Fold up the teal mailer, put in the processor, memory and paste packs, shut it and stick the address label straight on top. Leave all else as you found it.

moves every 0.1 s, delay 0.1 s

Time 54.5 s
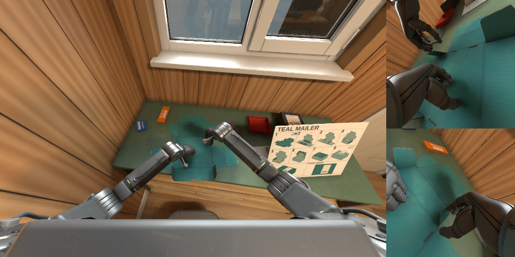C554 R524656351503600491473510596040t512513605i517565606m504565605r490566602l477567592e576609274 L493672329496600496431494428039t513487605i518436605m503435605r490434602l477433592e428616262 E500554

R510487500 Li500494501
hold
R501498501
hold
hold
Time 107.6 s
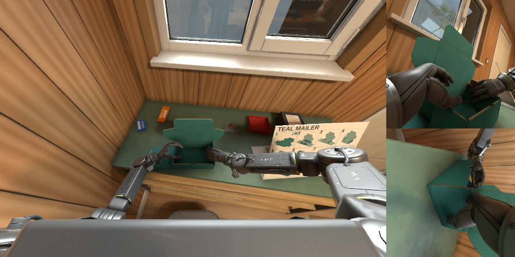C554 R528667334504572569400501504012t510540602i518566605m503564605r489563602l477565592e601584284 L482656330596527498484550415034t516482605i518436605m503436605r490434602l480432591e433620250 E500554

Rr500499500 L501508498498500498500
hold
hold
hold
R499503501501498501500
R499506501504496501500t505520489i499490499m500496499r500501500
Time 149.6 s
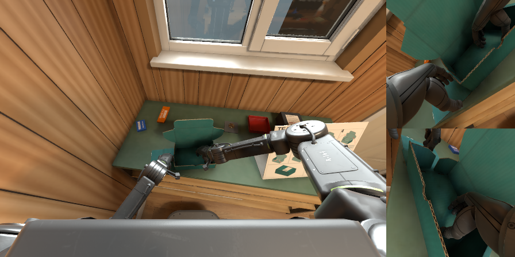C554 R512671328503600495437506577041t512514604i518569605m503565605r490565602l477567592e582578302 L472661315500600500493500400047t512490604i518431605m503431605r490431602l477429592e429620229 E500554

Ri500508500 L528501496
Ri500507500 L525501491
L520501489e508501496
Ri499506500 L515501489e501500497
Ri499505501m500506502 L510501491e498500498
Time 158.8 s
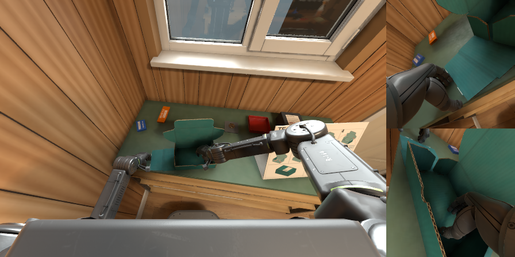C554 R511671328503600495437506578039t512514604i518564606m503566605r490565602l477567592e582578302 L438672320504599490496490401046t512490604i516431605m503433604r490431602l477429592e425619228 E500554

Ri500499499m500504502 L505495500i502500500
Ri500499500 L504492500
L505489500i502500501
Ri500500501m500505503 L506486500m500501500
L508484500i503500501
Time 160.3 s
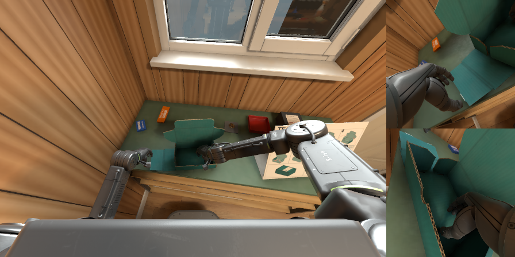C554 R511671328503600495437506578038t512514604i517563606m503565605r490565602l477567592e582578302 L440660319504599489496490401047t512490604i522430606m503431605r490431602l477429592e425619228 E500554

Li496501500
hold
Ri500506501
hold
Rm500506503
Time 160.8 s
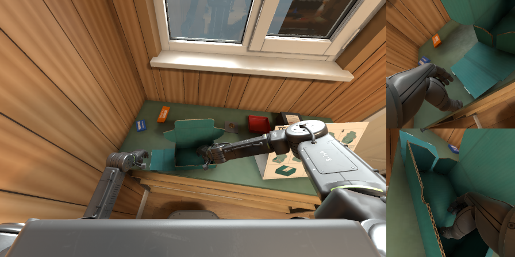C554 R512671328503600495437506578038t512514604i517564605m503565605r490565602l477567592e582578302 L435663319504599489496489401047t512490604i518431606m503431605r490431602l477429592e422618227 E500554

hold
Ri500507500
hold
L499501501
hold
Rm501506503
Ri501506501 L500500501
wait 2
L499505500
L498511499
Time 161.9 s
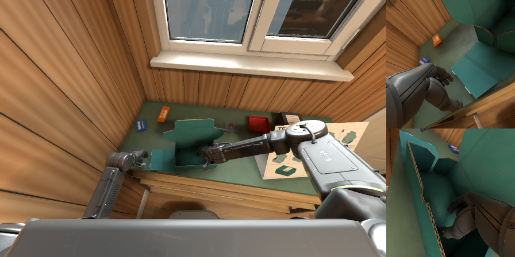C554 R512671328503600495437506578039t512514604i518565605m504565605r490565602l477567592e582578302 L435663319504599489496489401047t512490604i518431606m503431605r490431602l477429592e422618228 E500554

L499518499
L500522500
Ri500507500 L502522500
L503520500
L506514501
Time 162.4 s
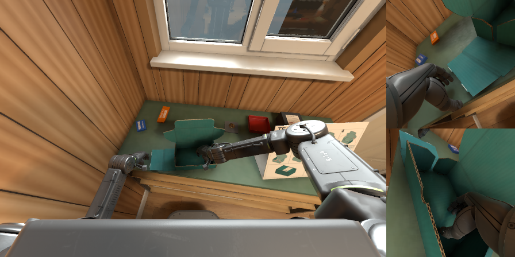C554 R512671328503600495437506578039t512514604i518565605m504565605r490565602l477567592e582578302 L435669319504599489496489401047t512490604i518431606m503431605r490431602l477429592e423618227 E500554

L509508501
Ri500506501m500506503 L510504500
L510503500i500499500m501498501
L508502500
L505499500
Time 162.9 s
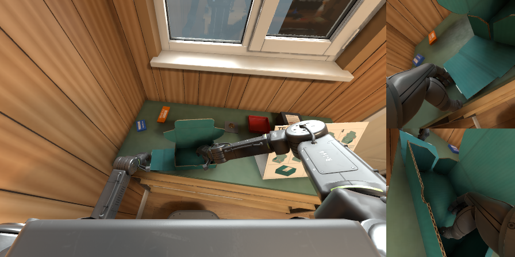C554 R512671329503600495437506578040t512514604i518566605m503566605r490565602l477567592e582578302 L437672320504599490496490401046t512490604i517432605m503432605r490431602l477429592e425619228 E500554

Rm500506502 L504496501i501498500m501497501
Ri500505500 L504493501i502498500
L504489501
Ri501505501m501506502 L505487501m500501500
L507485501i503498500
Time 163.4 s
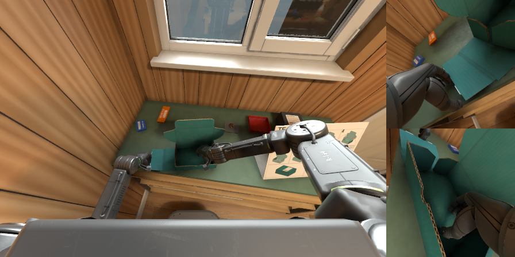C554 R512671328503600495437506578039t512514604i517566605m503565605r490565602l477567592e582578302 L439669319504599489496490401047t512490604i516431605m504430606r490431602l477429592e426619228 E500554

L509483501
L512482501
L514482501
L518483502i502499500
L519484502
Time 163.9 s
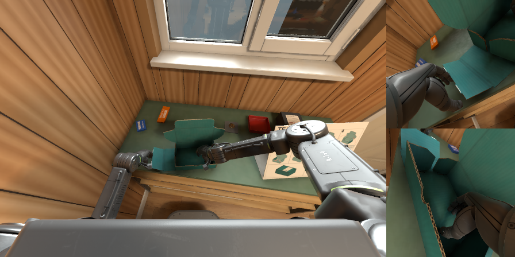C554 R512671328503600495438506578039t512514604i518566605m503565605r490565602l477567592e582578302 L442663320504599489496490401047t512490604i518431605m504431606r490431602l477429592e427619228 E500554

L506488501i502499500
L488493500
L474504499
Ri500504500 L470513499
L477514499i500499500
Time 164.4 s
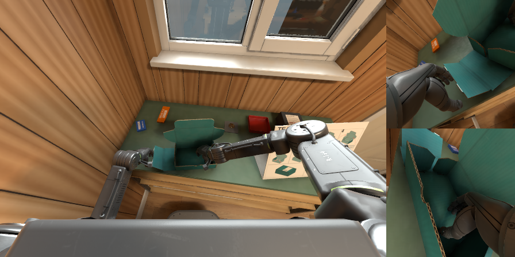C554 R512671328503600495437506578039t512514604i518566605m504566605r490565602l477567592e582578302 L442659320504599489496489401047t512490604i519430605m504431606r490431602l477429592e425619228 E500554

Li499500500
Ri500504501 Li498501500
hold
hold
Ri500503501 L499512501500501498500
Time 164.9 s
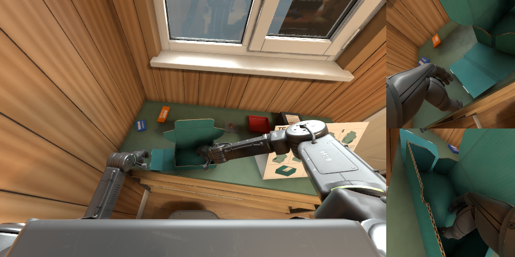C554 R512671328503600495437506578039t512514604i518566605m503565605r490565602l477567592e582578302 L436663319505599489496489401047t512490604i518431605m504431606r490431602l477429592e422618227 E500554

L498523501500503497500
L501525501500503497500
L505519501
L509506501
Rm500506503 L511495501
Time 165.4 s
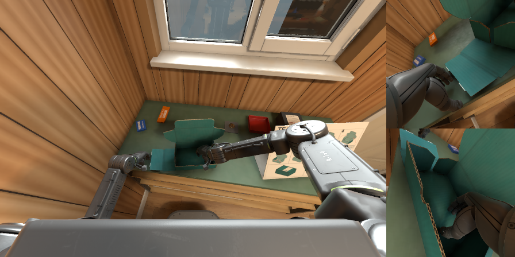C554 R512671328503600495437506578039t512514604i518565605m503565605r490565602l477567592e582578302 L436669319507599489493489401047t512490604i518431605m504431606r490431602l477429592e422618228 E500554

L513486501
L515481501e510503501
Rm500506502 L518481502
L521482502
L522487502i502499500
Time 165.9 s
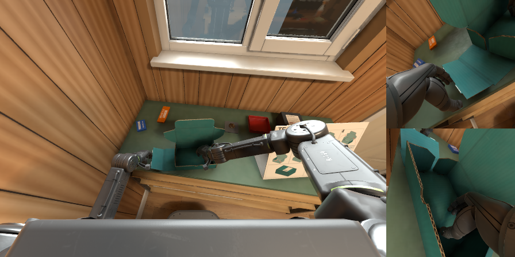C554 R512671328503600495437506578038t512514604i517565605m503565605r490565602l477567592e582578302 L441665320507599489493490401047t512490604i516432605m504431606r490431602l477429592e425619228 E500554

L523492502
L521503501
L520514501
Rm501506502 L517523501i503498501
L514525502e503501504
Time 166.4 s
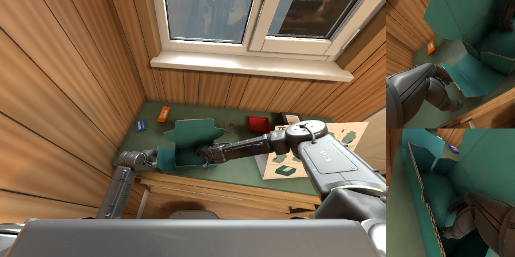C554 R512671328503600495437506578039t512514604i517565605m503565605r490565602l477567592e582578302 L449663320507599489493490401047t512490604i517431605m504431606r490431602l477429592e431620229 E500554

L511524501e498500504
Ri501503500 L509520501e495499505
L507513501i500501500
L506507500
L505499500
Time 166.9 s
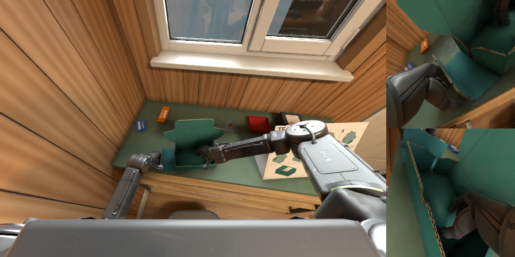C554 R512671328503600495437506578039t512514604i518565605m504565605r490565602l477567592e582578302 L453671321507599489493490401047t512490604i518430606m504431606r490431602l477429592e430620230 E500554

Rm500507502 L505492500
L507484500i502500499
Ri500503501 L509478500500501500500
L511478499504504500500
L512482498509507501500
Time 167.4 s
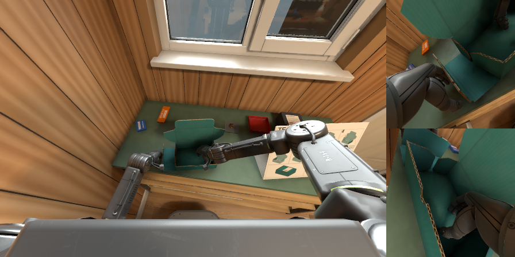C554 R512671328503600495438506578039t512514604i518565605m503565605r490565602l477567592e582578302 L455666321507599490493490401047t512490604i516431605m504431606r490431602l477429592e431620230 E500554

L512486496513509502500
L512489495515510503500i504499501
L511492496516511504500i504500501
Rm501508503 L511495497516511504500
Ri501503502 L510498497517512504500
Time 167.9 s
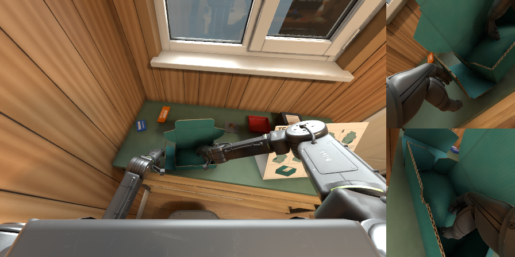C554 R512671328503600495438506578039t512514604i517565605m503565605r490565602l477567592e582578302 L458661320503600508483508402048t512490604i516430605m504431606r490431602l477429592e429619223 E500554

L509498498516511504500i505502500
L506499499512508503500
hold
Rm500507502 L502500500
Ri500503500 Li501501501
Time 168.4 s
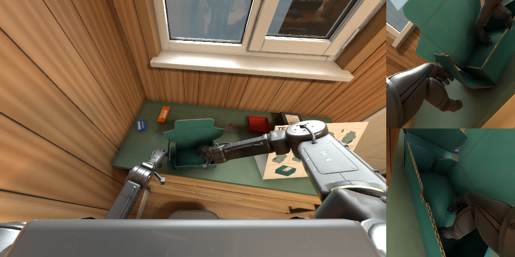C554 R512671328503600495438506578039t512514604i518565606m504565606r490565602l477567592e582578302 L460660320500597524472523407047t512490604i520431605m504431606r490431602l477429592e426617219 E500554

L501500500500501500500
Rm500507501
Li500501500
Ri501503500 L501501501501501500500i499500500
L502500501505504501500
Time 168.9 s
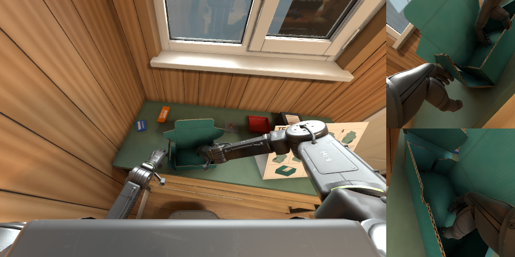C554 R512671328503600495437506578039t512514604i518565606m503565605r490565602l477567592e582578302 L460660320501597524471524407046t512490604i520432606m504431606r490431602l477429592e426617219 E500554

Ri501502500 L504499500510506502500
L505499501514509503500i499498499
L506499501516510503500
L507499502516511502500i499498499
L507498503516511502500
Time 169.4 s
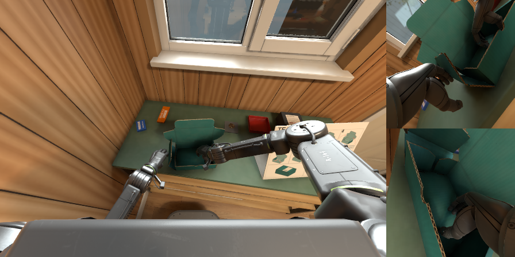C554 R512671328503600495437506578039t512514604i518566605m503565605r490565602l477567592e582578302 L462660320500593537463534414046t512490604i518432605m504431606r490431602l477429592e424616217 E500554

L507498503516511502500i500498500
L507499503516511502500
Ri500501501 L508498503515511502500i500497500
Rm500507503 L509496504514511502500
L509494505513511502500i501497501
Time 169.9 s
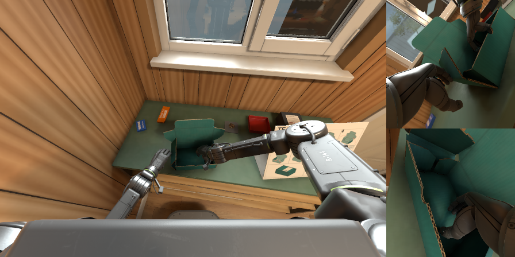C554 R512671328503600495438506578039t512514604i518566605m503565605r490565602l477567592e582578302 L465658322505583556450550429047t512490604i517432605m504431606r490431602l477429592e420615217 E500554

L510494505513511502500
L512494506511513503500
L516495507509515504500i501499500
L520498507507517506500i501500500
L522503505505518508500
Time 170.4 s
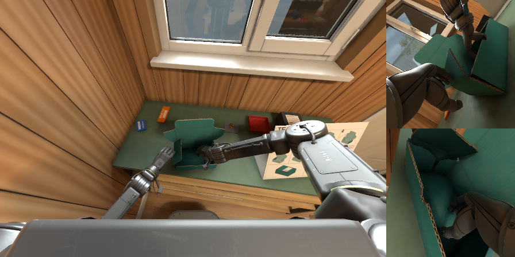C554 R512671328503600495437506578039t512514604i518565605m503565605r490565602l477567592e582578302 L469656324512573567438558448048t512490604i518430606m504431606r490431602l477429592e415614222 E500554

L521506505502518510500
L518508506499517513500
Ri501501501 L513508507497513514500i501500500
L509507507496510514500
L506507506496508513500i500501500
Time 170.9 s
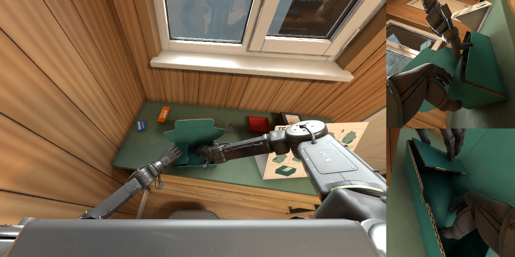C554 R512671328503600495437506578039t512514604i518565605m503565605r490565602l477567592e582578302 L478658327516573566419548467048t512490604i518430606m504431606r490431602l477429592e405610240 E500554

L506506506496508513500i500502500
L505507506497510516500
L504507507498512518500
L502507507498512518500
Rm500508502 L501507506498510516500
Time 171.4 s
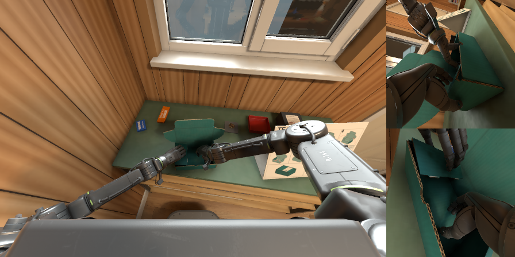C554 R512671328503600495438506578039t512514604i518565606m503565605r490565602l477567592e582578302 L480660329509578562407529476047t512490604i518431605m504431606r490431602l477429592e400604256 E500554

L500506505498508514500
L501506505499508514500
L501506506499509515500
L502507507498510516500
L501505505498508513500
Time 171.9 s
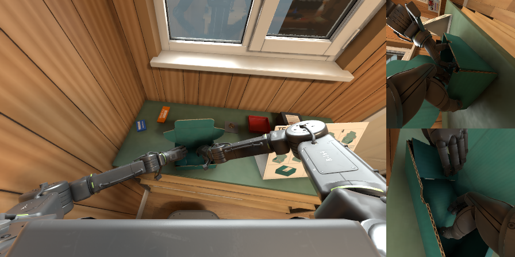C554 R512671328503600495438506578039t512514604i518565606m503565605r490565602l477567592e582578302 L480662331501580560402511487047t512490604i518431605m504431606r490431602l477429592e399600265 E500554

L500503503
Li500501499
hold
hold
Ri500502500
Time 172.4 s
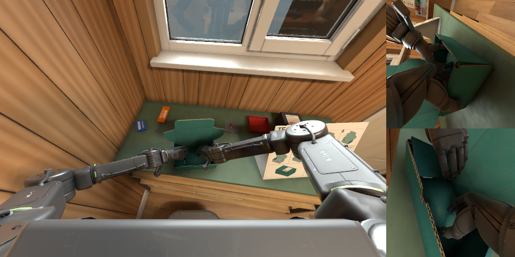C554 R512671328503600495437506578039t512514604i518565606m504565605r490565602l477567592e582578302 L480663332496581559400500493047t512491604i518432605m504431606r490431602l477429592e400596272 E500554

L499501501501500501500t500497500m499503499r500503500l500502500
L494502500502499502500t500495500i500500501m499506500r500505500l500504500
Rm500509502 L488504500504497504500t500495500r500505500l500504500
L486506499506496505500t500501500m500505500r500505500l500504500
L486507499507496505500i500501500m500506500r500505500l500504500
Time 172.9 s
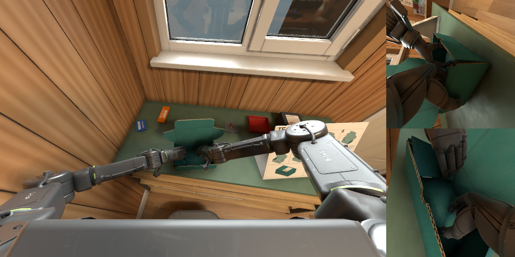C554 R512671328503600495437506578039t512514604i518566605m503565605r490565602l477567592e582578302 L477664332492579561400497491042t513487604i518429605m503435606r490436602l477434592e399597270 E500554

Ri500501501 L489507499508496505500t500493499i500504500m500503499r500502500
L492506499507496505500t500491499i500504500
L495505499507497504500t500491499i500504500m501504498l500501500
L496504499506498503500r500501500l500501500
Ri500500501 L496504500506498502500r500501500
